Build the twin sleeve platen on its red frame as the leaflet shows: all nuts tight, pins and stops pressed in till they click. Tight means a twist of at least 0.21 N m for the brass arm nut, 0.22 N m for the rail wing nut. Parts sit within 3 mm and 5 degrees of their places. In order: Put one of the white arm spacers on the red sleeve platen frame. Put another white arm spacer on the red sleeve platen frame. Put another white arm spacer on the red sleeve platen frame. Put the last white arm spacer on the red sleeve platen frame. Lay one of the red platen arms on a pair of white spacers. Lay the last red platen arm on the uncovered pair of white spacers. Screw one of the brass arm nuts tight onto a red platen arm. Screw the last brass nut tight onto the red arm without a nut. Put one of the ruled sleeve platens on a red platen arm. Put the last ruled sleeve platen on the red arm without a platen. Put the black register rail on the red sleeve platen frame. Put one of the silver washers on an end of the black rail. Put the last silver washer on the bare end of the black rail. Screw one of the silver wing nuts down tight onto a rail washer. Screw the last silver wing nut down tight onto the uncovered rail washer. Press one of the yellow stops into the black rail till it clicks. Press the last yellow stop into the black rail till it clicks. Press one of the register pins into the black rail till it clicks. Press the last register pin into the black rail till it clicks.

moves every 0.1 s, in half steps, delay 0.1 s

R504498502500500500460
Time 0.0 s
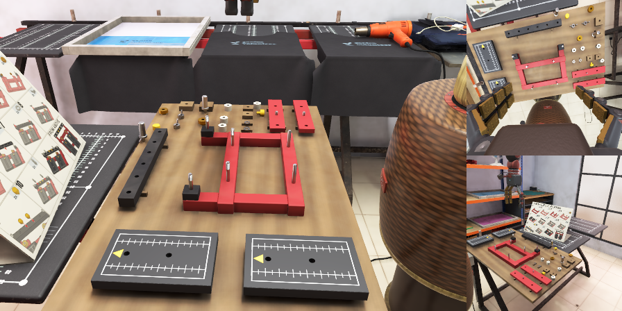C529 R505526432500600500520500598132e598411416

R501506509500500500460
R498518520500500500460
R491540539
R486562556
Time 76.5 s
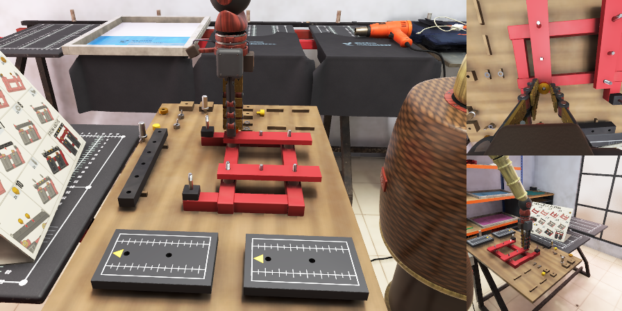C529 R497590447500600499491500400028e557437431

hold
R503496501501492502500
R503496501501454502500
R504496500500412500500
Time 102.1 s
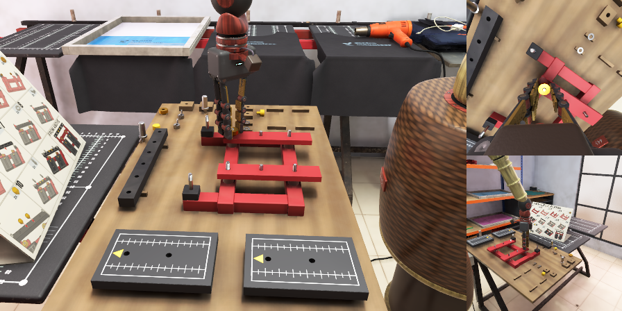C529 R498591447500600500586500551025e558437430

R501496497500524500500
R502496499500516500500
R500496500498514501500
R501496497498512501500
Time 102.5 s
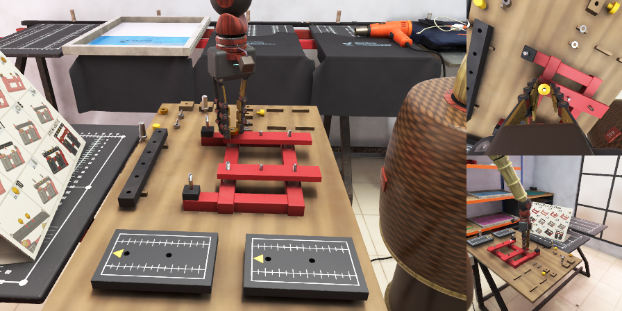C529 R498591447500600500592500539025e557437430

R501496497500512500500
R501496497500512500500
R499496498498512501500
R499496498498510501500
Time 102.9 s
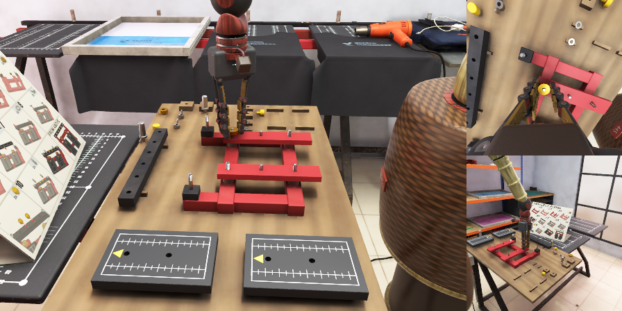C529 R498591447500600500595500532025e557437431

R499496498500510500500
R499496498500512500500
R499496498500512500500
R499496498498512501500
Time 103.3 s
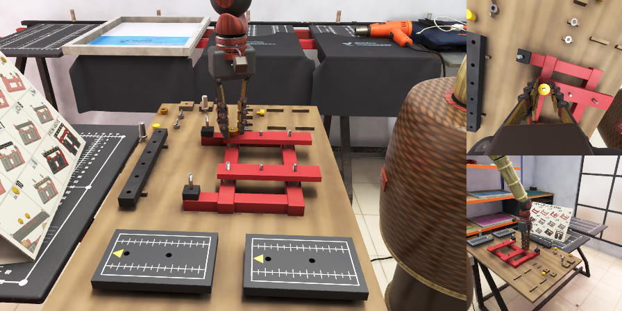C529 R498591447501600500597499524025e557438431

R499496498499520503500
R499496498501528502500
R499496498500532500500
R497496499500532500500
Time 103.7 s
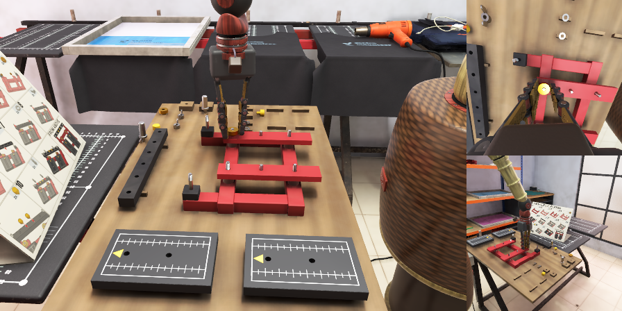C529 R498591447501600500600499507025e557438430

R498496501499532503500
R498496501499532503500
R498496501501532502500
R498496501500532500500
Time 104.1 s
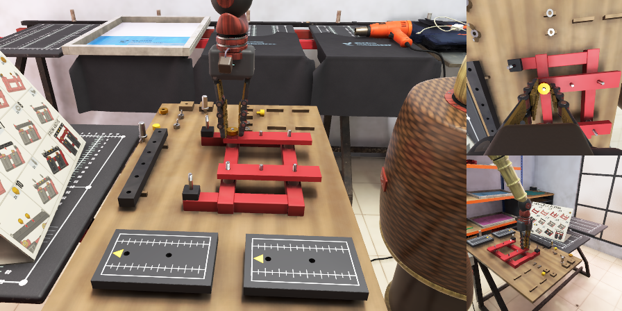C529 R498591446500600500599500484025e557437430

R498496501500532500500
R499496503500532500500
R499496503501532502500
R501496502501532502500
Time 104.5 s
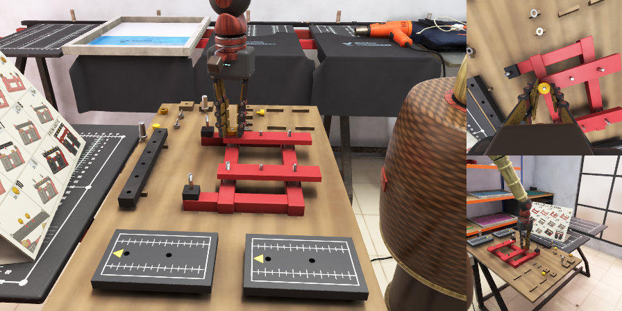C529 R498591446500600500593499462025e557438430

R503496501500494500500
hold
hold
hold
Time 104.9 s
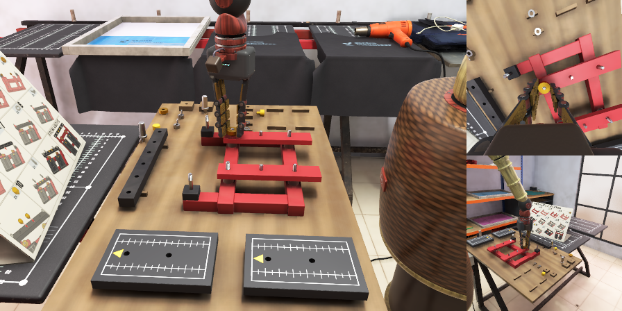C529 R498591446501600500593499464025e557437430

hold
R502496503500512500500
R502496503500526500500
R504496502500534500500
R503496501500532500511
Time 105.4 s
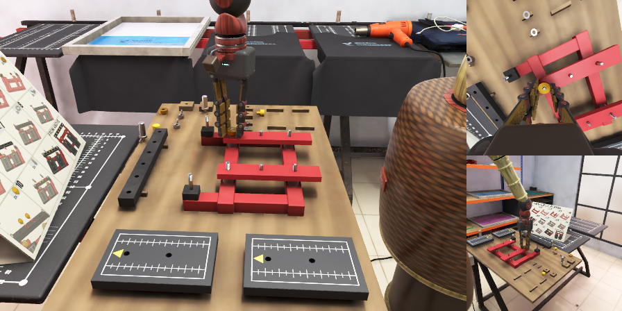C529 R498591446501600499588499452026e557437431

R503496501500522500500
hold
hold
R502498499
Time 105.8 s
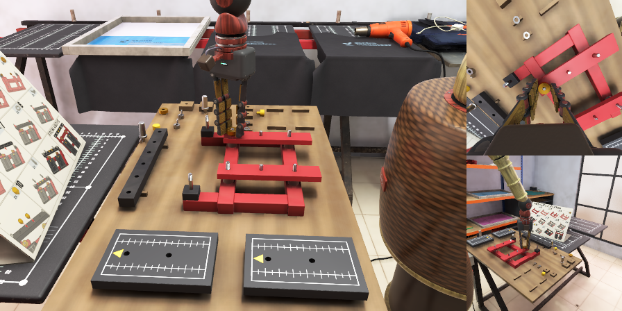C529 R498591447500600499583499444036e557437431

hold
hold
hold
R503480501
R502460503500498500505
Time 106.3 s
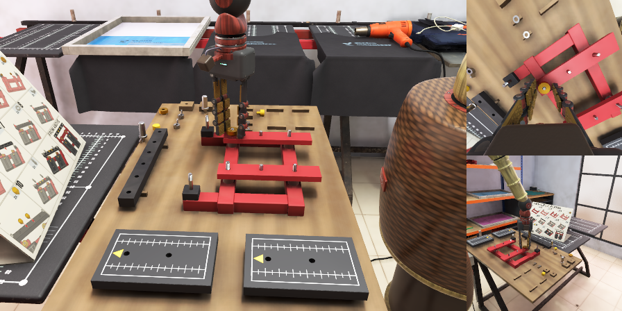C529 R498591446501600499583499444037e558437430

R491442515500494500500
R477436531500486500500
R454452555500468500500
R439478576500450500500
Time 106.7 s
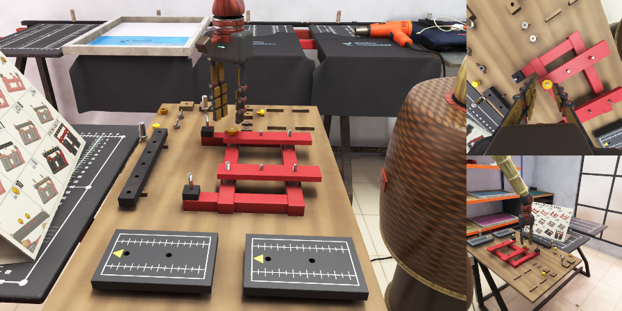C529 R494579451500600500587500450042e561433432

R431496586500436500500
R431498586500428500500
R435496581501424502500
R439494579501422502500
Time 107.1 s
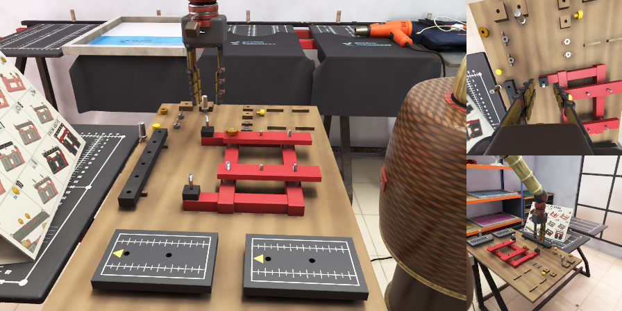C529 R479578468501600499600499496042e552441441

R441496575501422502500
R438498575501422502500
R438498575501422502500
R439498576501422502500
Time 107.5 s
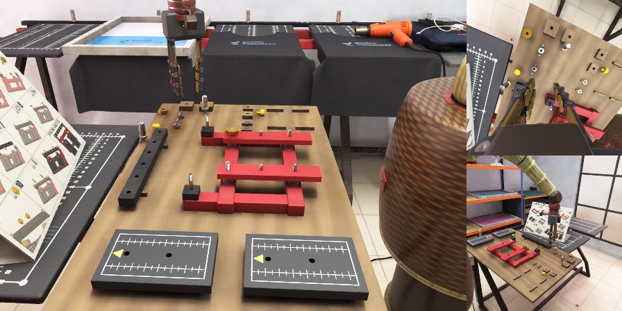C529 R466578484501600499586499551042e543451449

R439502579501422502500
R436508578500424504500
R440528574500430504500
R450550563501440502500
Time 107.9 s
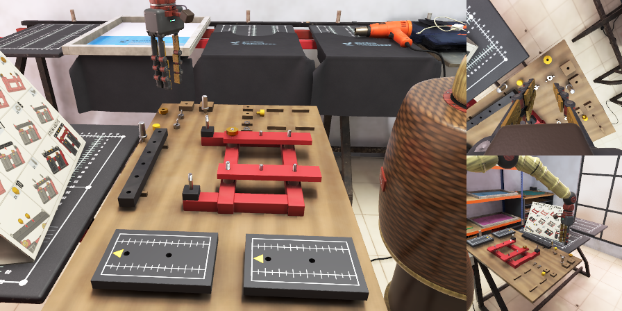C529 R452580501501600499546501589042e535467459

R470566538503458501500
R488568515502474503500
R500552500502488503500
R504534495
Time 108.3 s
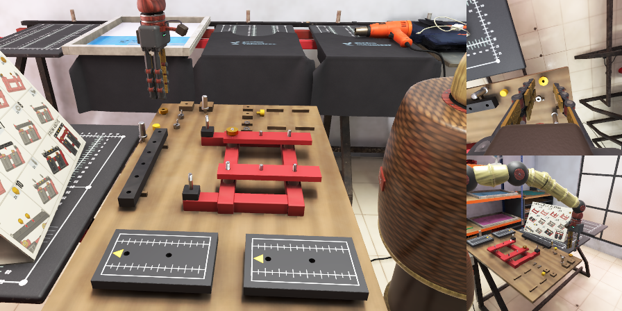C529 R446594508501600499520501598042e530480463

R502516496
hold
hold
hold
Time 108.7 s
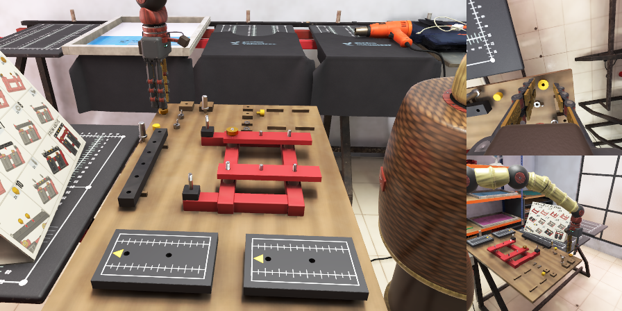C529 R446597508500600500520500598042e530482463

hold
hold
R502496496
R503494493
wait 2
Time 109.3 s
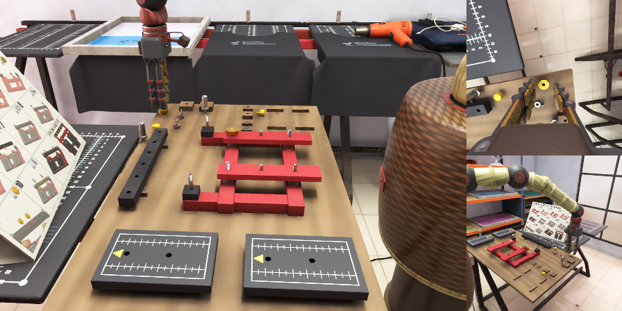C529 R446597508500600500520500598042e530481463

hold
R501504497
R501512497
R502520496
R502522496500500500474
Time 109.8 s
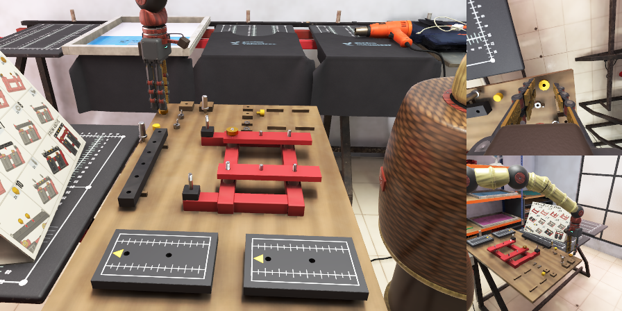C529 R446599508500600500520500598042e529483463

R502520496
R501512497
R501502497
hold
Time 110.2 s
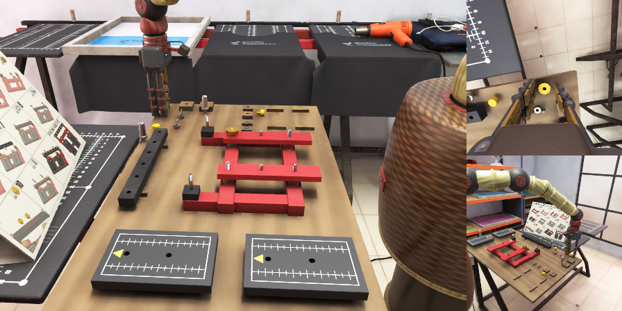C529 R446604508500600500520500598038e528486463

R503496498
hold
hold
hold
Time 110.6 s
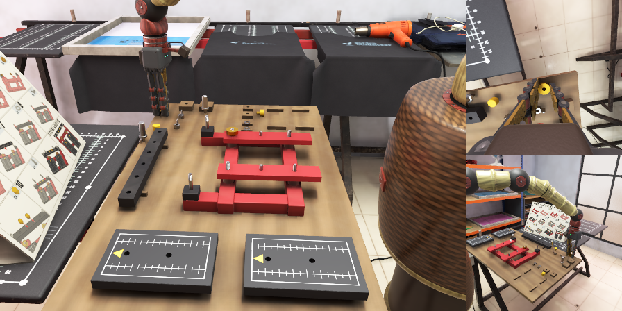C529 R446604508500600500520500598025e529486463

hold
R502478499
R502456499
R501422497
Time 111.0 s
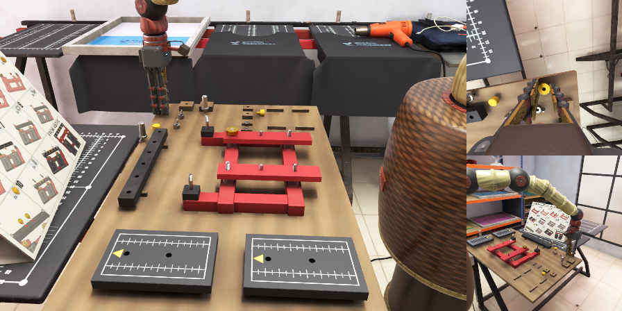C529 R446600508500600500520500598025e529483463

R505402492500498500500
R512394478500486500500
R523404457500470500500
R537432427499450498500
